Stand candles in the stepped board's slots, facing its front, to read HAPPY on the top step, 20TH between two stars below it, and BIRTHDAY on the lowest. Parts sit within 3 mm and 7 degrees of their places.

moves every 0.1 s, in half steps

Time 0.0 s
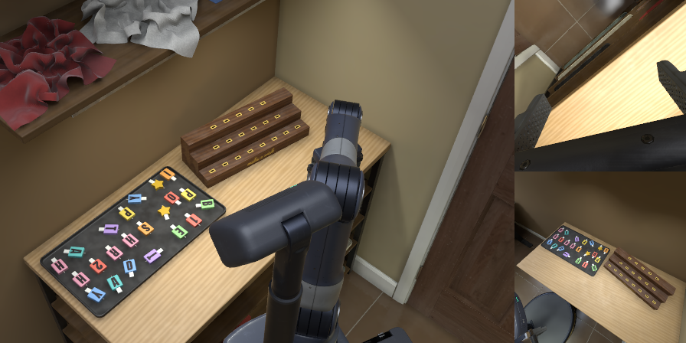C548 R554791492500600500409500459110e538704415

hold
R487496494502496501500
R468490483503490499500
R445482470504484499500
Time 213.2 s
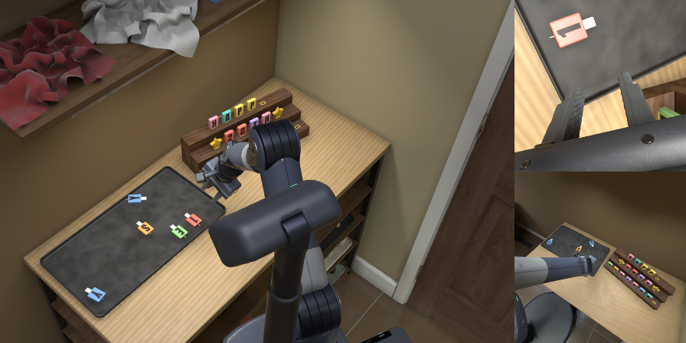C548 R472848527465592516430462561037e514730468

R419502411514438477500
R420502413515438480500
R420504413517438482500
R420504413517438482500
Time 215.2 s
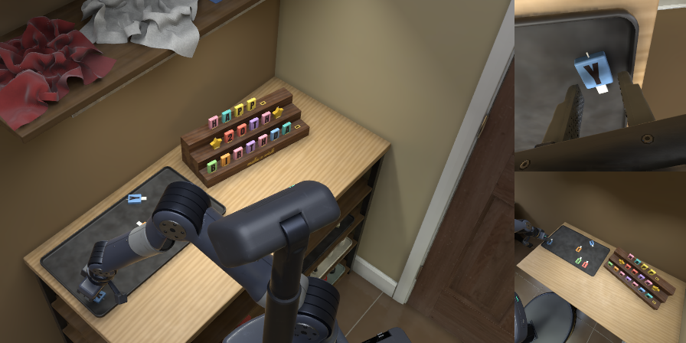C548 R401860455470594517451500413037e468738429

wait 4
R504500501
hold
hold
hold
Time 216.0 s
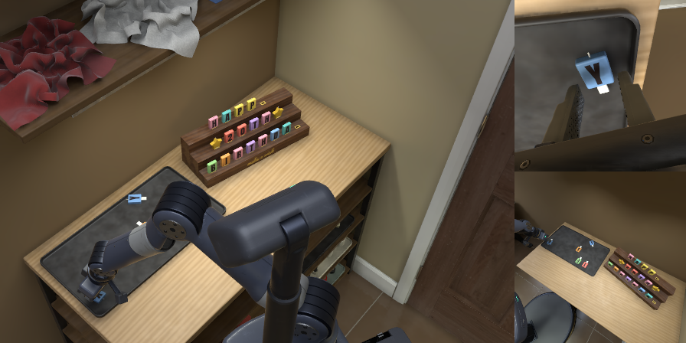C548 R401860455470594517451500413037e468738429

R504510501498498499500
R505522504499498497500
R505526504
R504522501
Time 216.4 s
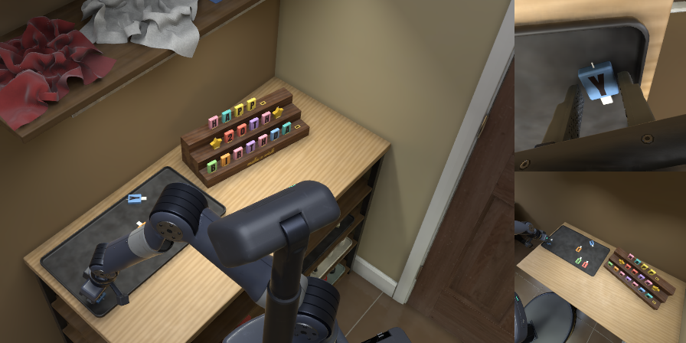C548 R402865456471594516452500412037e466741430

R502512501
R502504501500500500496
hold
R502500501499500502496
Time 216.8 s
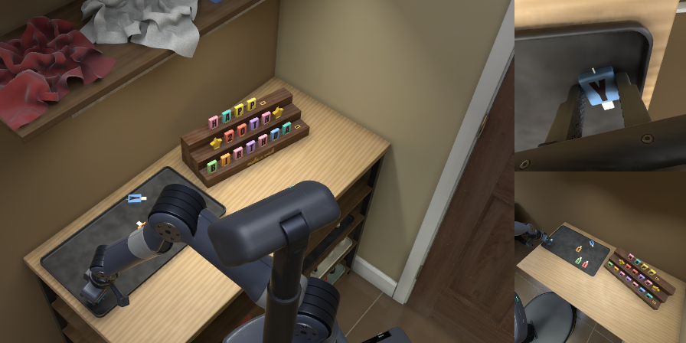C548 R402866456471594516452500412032e465742430

hold
R503498499500500500496
hold
hold
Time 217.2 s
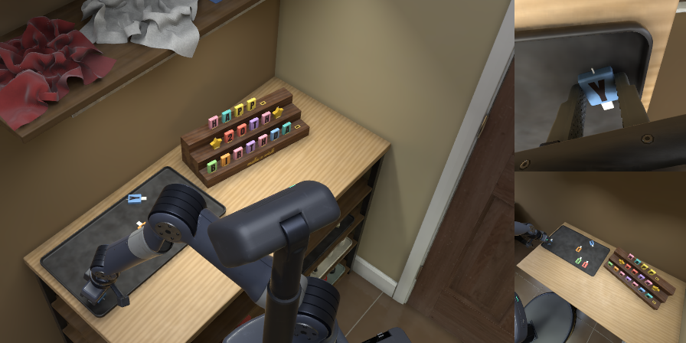C548 R402866456471594516452500412031e465742431

R502486501
R503472503
R515464512502504501500
R529462525499508502500
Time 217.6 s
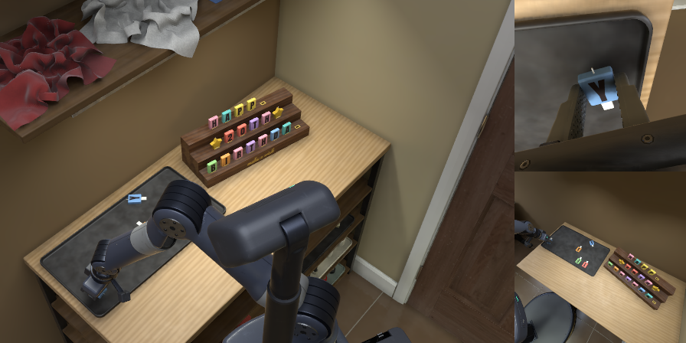C548 R404861457471594517450500413031e468739430

R548464544496520501500
R566466561491532501500
R578470574487544502500
R588472581484554503500
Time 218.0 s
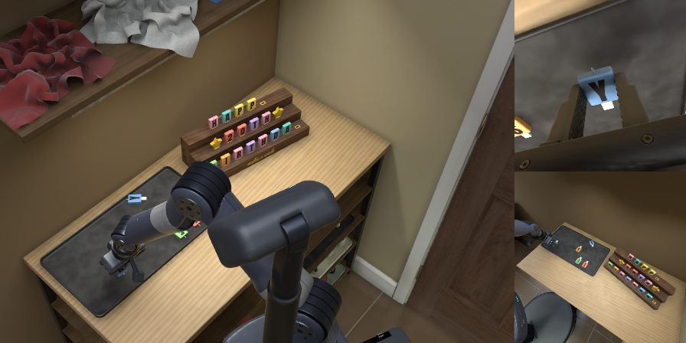C548 R418854471474595517429493430031e477731436

R591476585482562504500
R589478584481564506500
R587480585480562508500
R588480583482562509500
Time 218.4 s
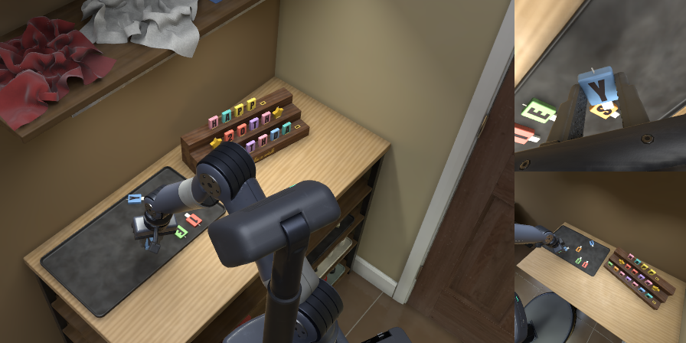C548 R437849490476596514406481473031e489727446

R589482584482564509500
R588484583483562511500
R586486583485562514500
R586486583485562514500
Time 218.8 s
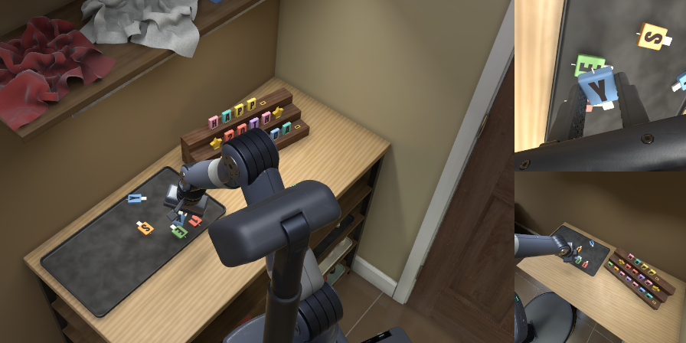C548 R456846508474596514407471522031e501725454

R585486584486562516500
R585488584486562516500
R586488583487562519500
R587488585488562521500
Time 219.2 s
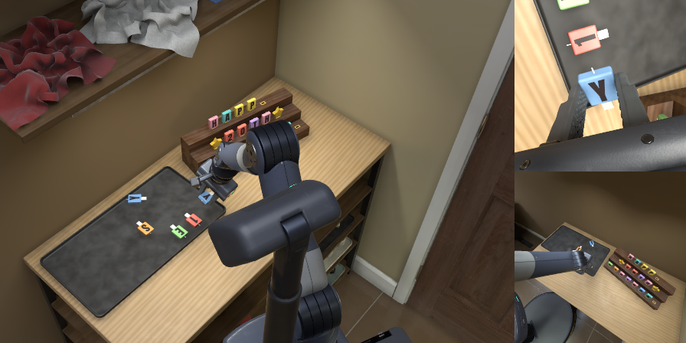C548 R475844526468593517432465565031e513726462

R586490587488560521500
R588492588488560523500
R588490590491558525500
R588490590493556527500
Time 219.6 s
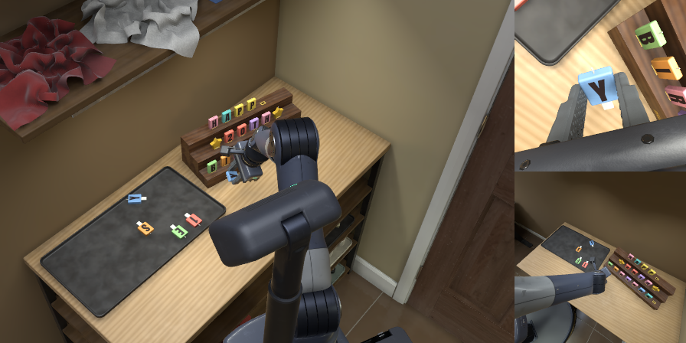C548 R494842546461588526474463589031e524730470

R587492591492554529500
R586494589494552530500
R587494591496552530500
R584494593498550531500
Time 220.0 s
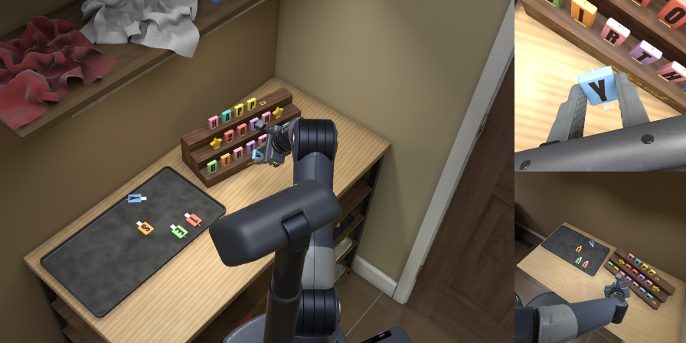C548 R513841566454580539519467592031e536737478

R584496595499548534500
R582498594500544536500
R580498593502540537500
R576500592504538537500
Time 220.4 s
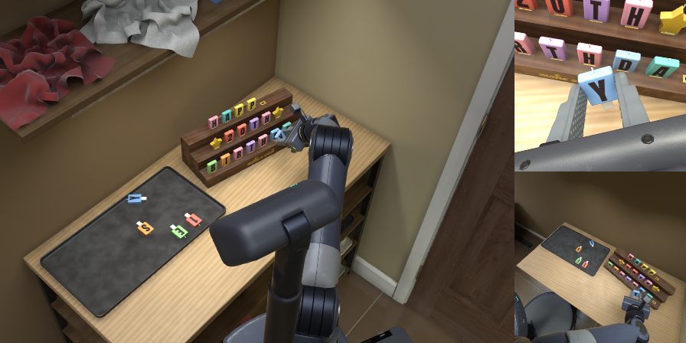C548 R531841586449567554555477580031e548750486

R568504591506534538500
R559506586507530536500
R551508579509526535500
R539510571510520531500
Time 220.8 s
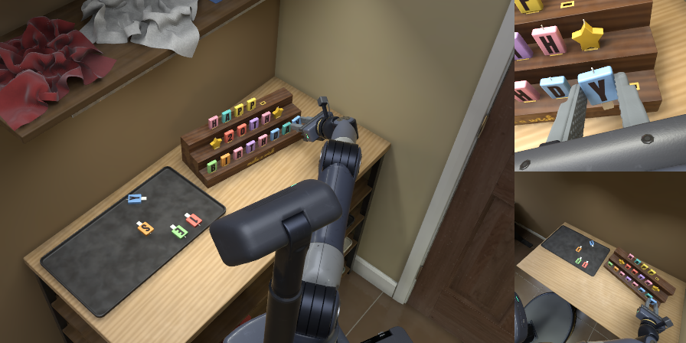C548 R544843605446550568575492565031e556769493

R523512557510514527500
R508512543509510522500
R500510530509506516500
R495510520507504511500
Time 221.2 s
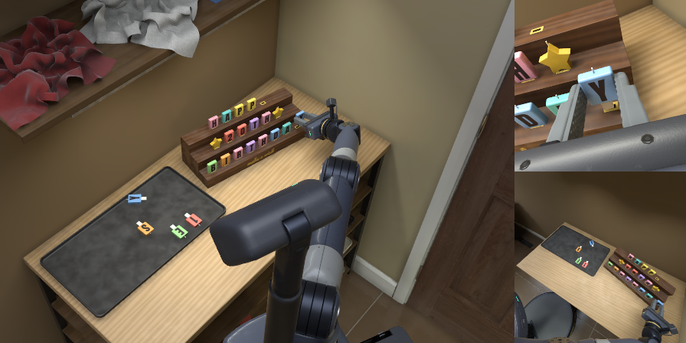C548 R547846614445537574580499560031e559787496

R495504509504502506500
R495502502503500503500
hold
hold
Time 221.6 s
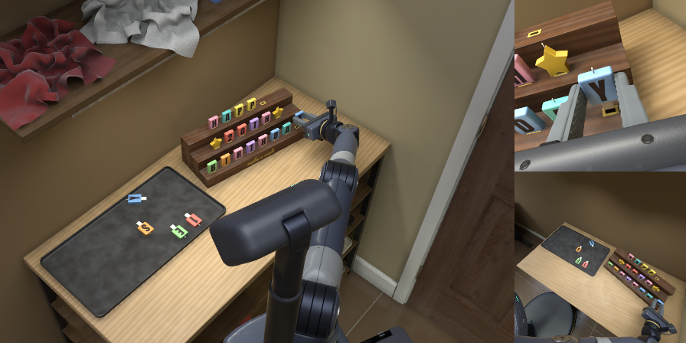C548 R546847615444535575580501560031e559791496

hold
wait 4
R499498496
hold
R499496497
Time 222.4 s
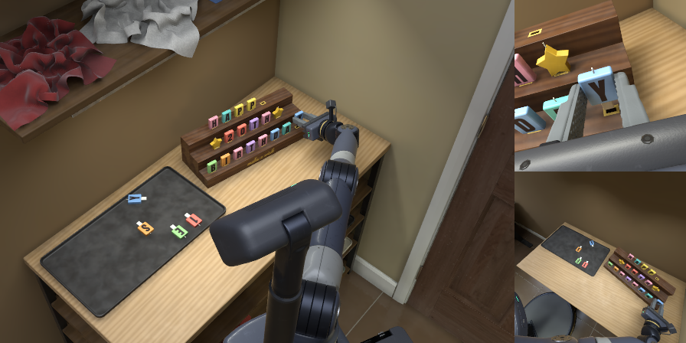C548 R546847614444535575580500560031e559791496

hold
hold
R500502500
R500506500
R498508499
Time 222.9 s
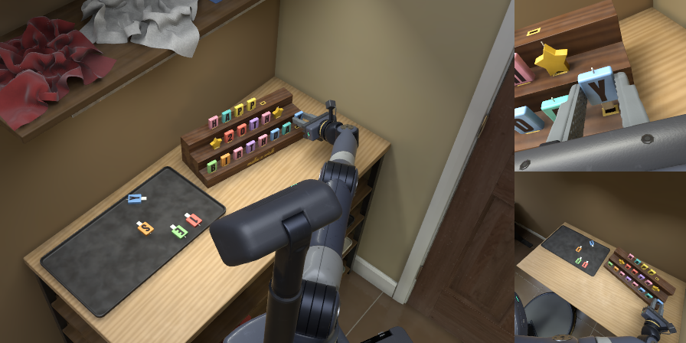C548 R546847615444535575580500560031e559792496

R499508497
R499510497
R501510498
hold
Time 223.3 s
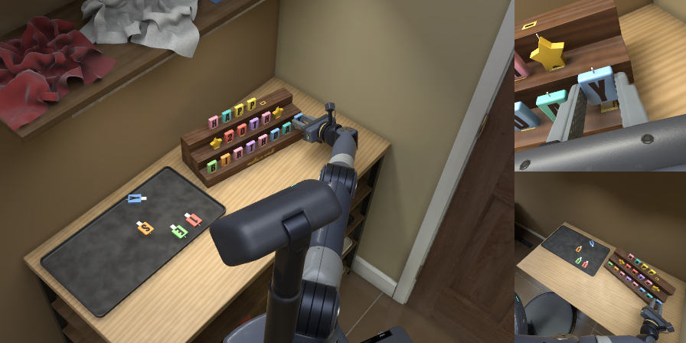C548 R546850615444535575580500560031e559794496

hold
hold
R499506497
R499514497
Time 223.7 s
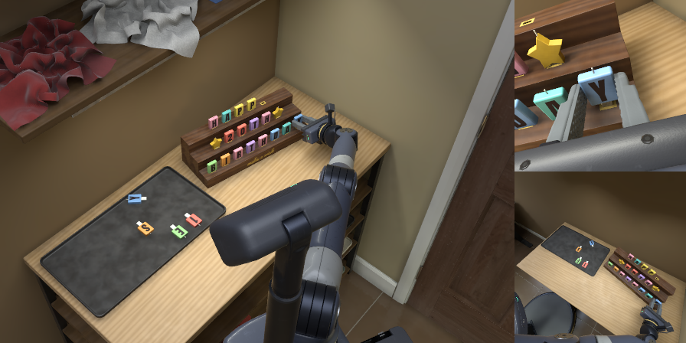C548 R546851615444535575580500560031e559795496

R499512497
R499506497502500501510
R501502498500500500506
R501500498
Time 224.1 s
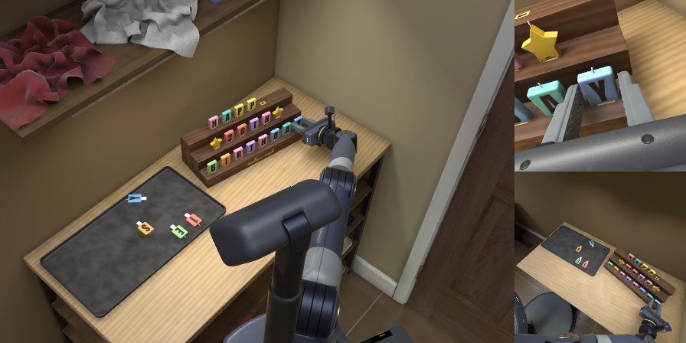C548 R546853615444535575580500559037e558798496

hold
R499496496
R506488487
R513480481
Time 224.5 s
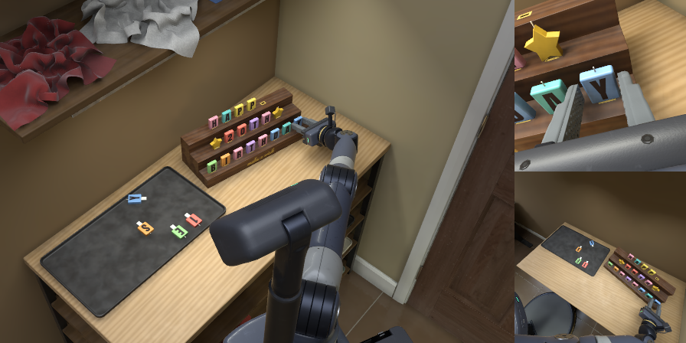C548 R546852614444535575580500559037e559795496

R513474475499496496500
R502476471496492488500
R486466461494484475500
R467458448493474464500
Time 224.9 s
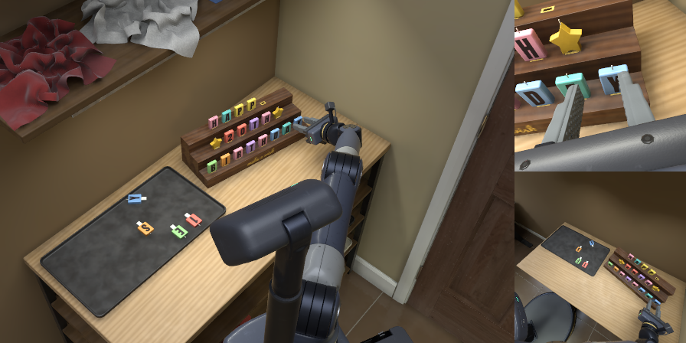C548 R545846606443544569574492566037e559781495

R446452437494462456500
R429454431494456449500
R418456431497452448500
R414460432499450449500
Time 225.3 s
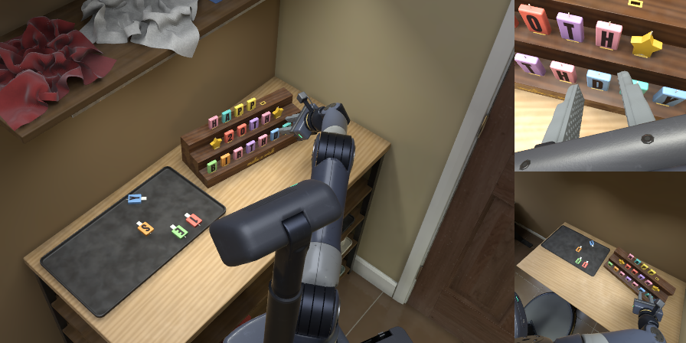C548 R530837593444567549542472586037e551760491

R411468433499448449500
R413476440499450453500
R421488447500458464500
R437500457498468474500
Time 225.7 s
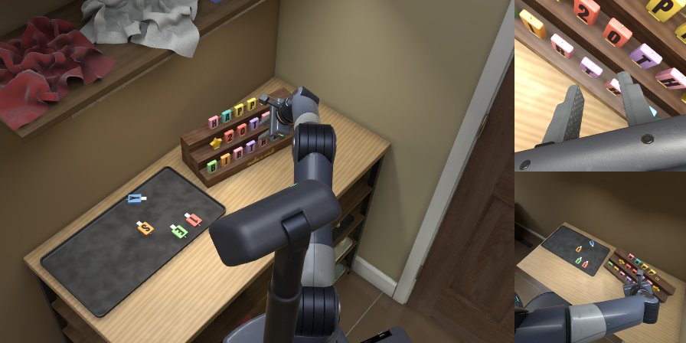C548 R512833581454583531502466594037e538748486

R457514470496480486500
R474522483496490494500
R490516492
R497504497
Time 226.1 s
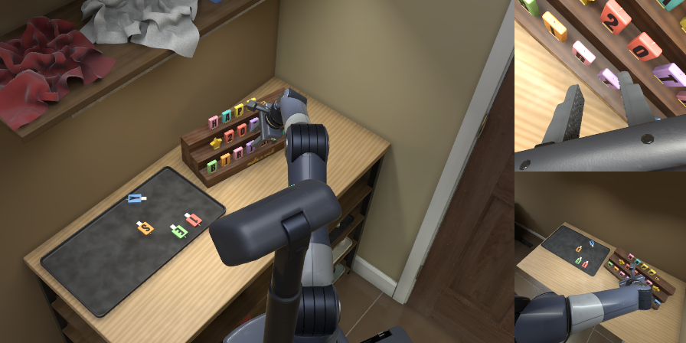C548 R507836578456586526493468594037e534749486

hold
R501498498
B500499501
B496495511
B488488528
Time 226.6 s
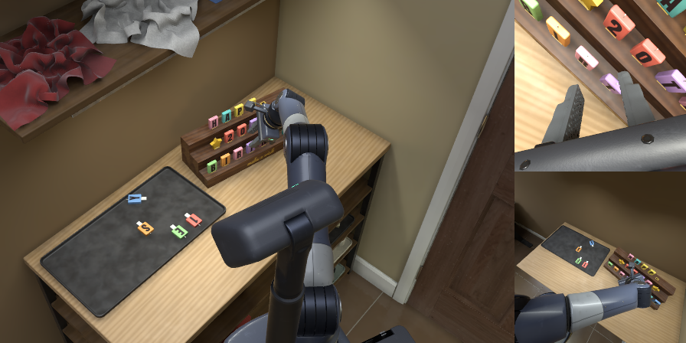C548 R504837577455586525491468594037e534749486

B482480544
B479475553
B479475554
B482479545
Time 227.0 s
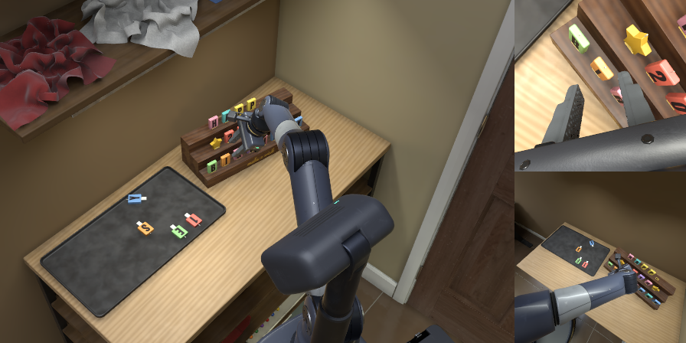C548 R490836565452586518477468592037e533749480

B489487528
B497495514
B505496517
B512492533
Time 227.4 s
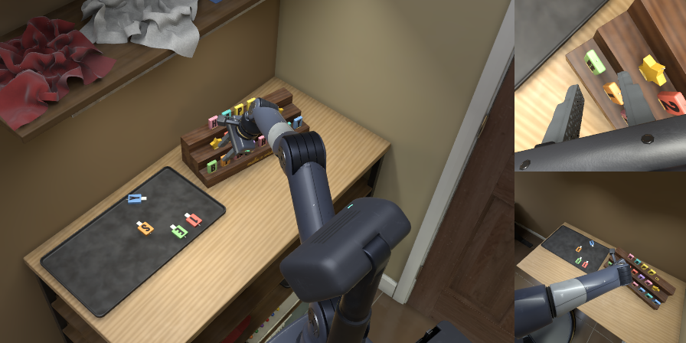C548 R481836561451586515471468590037e531749479

B517488547
B519486554
B518487551
B514490540
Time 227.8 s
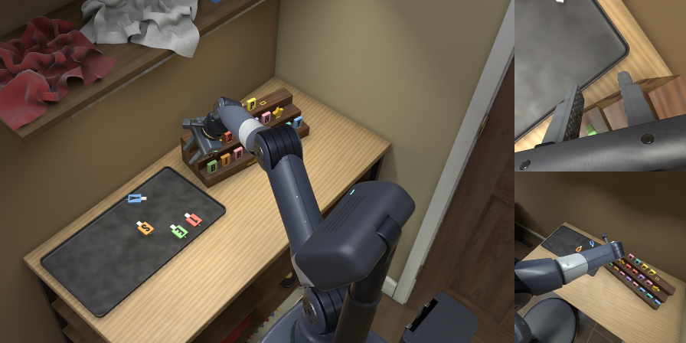C548 R456836558449586507457468585037e517749483

B507495523
hold
hold
hold
